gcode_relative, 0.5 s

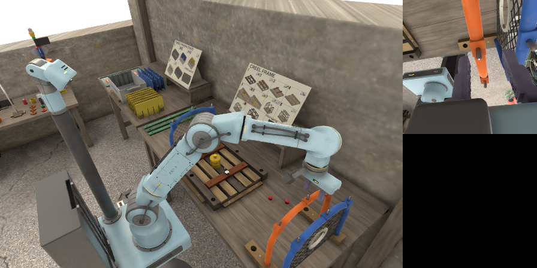R 518 -348 324, 0 1 -100, 1 -100 -1, 38. Base. Camera -10 -622 950, 39 70 -60, 84 -54 -8

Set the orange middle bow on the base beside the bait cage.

G91 G1 X-5.8 Y4.2 Z-41.2 A-0.3 B-0.4 C-0.5 S38.3
